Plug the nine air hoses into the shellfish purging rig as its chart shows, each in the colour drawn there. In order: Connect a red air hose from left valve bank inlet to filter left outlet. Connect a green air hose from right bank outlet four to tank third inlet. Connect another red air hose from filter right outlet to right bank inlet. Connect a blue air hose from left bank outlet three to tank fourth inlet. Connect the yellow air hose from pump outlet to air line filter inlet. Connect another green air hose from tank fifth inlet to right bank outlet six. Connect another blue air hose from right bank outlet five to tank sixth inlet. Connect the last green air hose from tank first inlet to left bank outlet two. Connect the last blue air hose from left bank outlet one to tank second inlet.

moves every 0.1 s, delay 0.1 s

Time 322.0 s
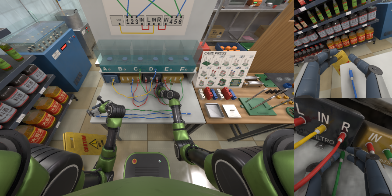C555 R524663408494534594591463519016t500483645i512516647m488516646e550651274 L406641331406534500514538591026t500522646i512479647m488479647e440654240 E500555

Rt500519495
Rt500517495m500486493
Rm500482490
Rm500480490
hold
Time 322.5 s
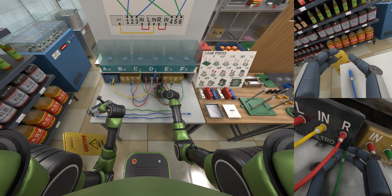C555 R524664407494534594591462519008t500491645i512519647m488511645e550651273 L406641331406534500514538591026t500522646i512479647m488479647e440654240 E500555

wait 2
R501499496
R501497492
R502495486
R504494481
R506494477
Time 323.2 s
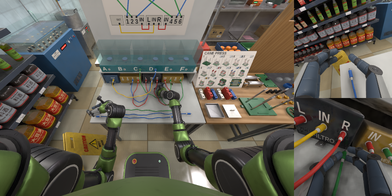C555 R524663405494534594591462519008t500490645i512519647m488511645e550651271 L406641331406534500514538591026t500522646i512479647m488479647e440654240 E500555

R507495476
R507496475
R507496475
R507495475
R507495475
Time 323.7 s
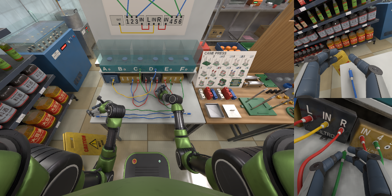C555 R527661396494534594591462519008t500490645i512519647m488511645e551653262 L406641331406534500514538591026t500522646i512479647m488479647e440654240 E500555

R506495476
R505495479
R503497486
hold
hold
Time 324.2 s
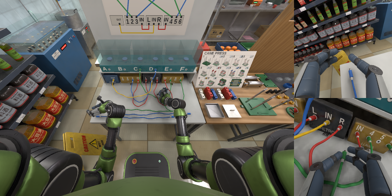C555 R529660387494534594591462519008t500490645i512519647m488511645e552654254 L406641331406534500514538591026t500522646i512479647m488479647e440654240 E500555

hold
hold
R500491499
R501481499
R501470499
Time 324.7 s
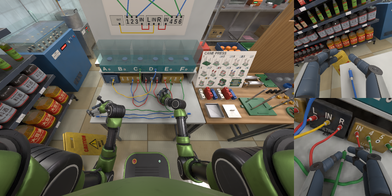C555 R529659386494534594591462519008t500490645i512519647m488511645e552654253 L406641331406534500514538591026t500522646i512479647m488479647e440654240 E500555

R503463500
R509455501500500499500
R517449503
R525445508501499499500
R530446514501499499500
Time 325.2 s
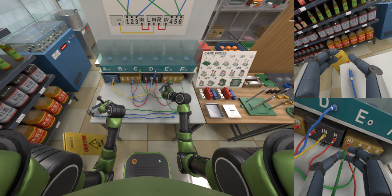C555 R533641387494534594590462519008t500490645i512519647m488511645e552654259 L406641331406534500514538591026t500522646i512479647m488479647e440654240 E500555

R531453523501499499500
R528463530501499499500
R520477532
R511488531
R504495526
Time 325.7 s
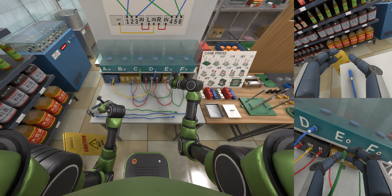C555 R544625398493533594590460520008t500490645i512519647m488511645e555650277 L406641331406534500514538591026t500522646i512479647m488479647e440654240 E500555

R501497521
R500499513
R500499506
hold
hold
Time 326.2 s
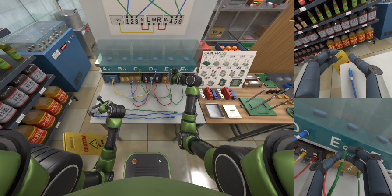C555 R545624405493533594590460520008t500490645i512519647m488511645e556647285 L406641331406534500514538591026t500522646i512479647m488479647e440654239 E500555

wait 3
R500499500499500501500
R501499502499500503500
R501499504498499506500
R501499505498499508500
R501499504497499508500
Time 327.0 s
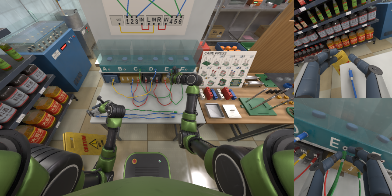C555 R545624406492534594591464521008t500490645i512519647m488511645e557646286 L406641331406534500514538591026t500522646i512479647m488479647e440654240 E500555

R501499503498499508500
R501499504499499510500
R501499505500499510500
R500499505502500498500
R498500503505500481500
